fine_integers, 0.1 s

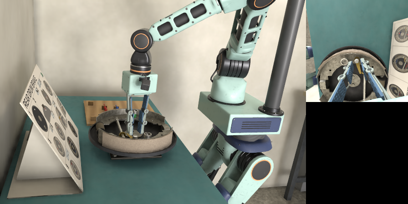R 423 146 118, 0 0 -100, 97 26 0, 26. Base. Camera 631 1041 514, -26 -91 -32, -96 25 9
42262,14617,11767,19116,24909,47,2611,0,0,0

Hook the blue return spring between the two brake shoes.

42132,10820,13497,19327,24514,-422,2610,-10,-8,-1
